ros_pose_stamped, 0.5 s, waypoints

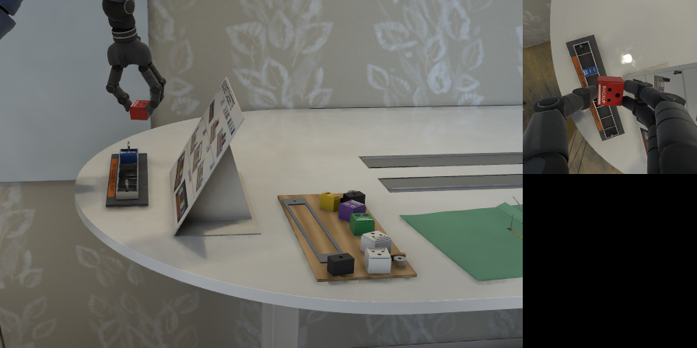R 585 218 1248, 21 13 -97, 79 -61 8, 39, tips 0 -31 176, 15 30 177, -15 30 178. Base. Camera 26 -1664 1728, 41 85 -32, 90 -43 2
pose: {position: {x: 0.5849, y: 0.2179, z: 1.2480}, orientation: {x: -0.889, y: -0.442, z: -0.123, w: 0.014}}
gripper: {position: 0.0387}
thumb: {thumb_x: 0.0000, thumb_y: -0.0308, thumb_z: 0.1758}
index: {index_x: 0.0152, index_y: 0.0305, index_z: 0.1771}
middle: {middle_x: -0.0152, middle_y: 0.0303, middle_z: 0.1775}
base: {forward: 0.0000, left: 0.0000, turn_left: 0.000}

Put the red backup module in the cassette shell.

pose: {position: {x: 0.5580, y: 0.2473, z: 1.1586}, orientation: {x: -0.802, y: -0.597, z: -0.006, w: -0.017}}
gripper: {position: 0.0242}
thumb: {thumb_x: 0.0000, thumb_y: -0.0056, thumb_z: 0.1670}
index: {index_x: 0.0152, index_y: 0.0100, index_z: 0.1712}
middle: {middle_x: -0.0152, middle_y: 0.0097, middle_z: 0.1716}
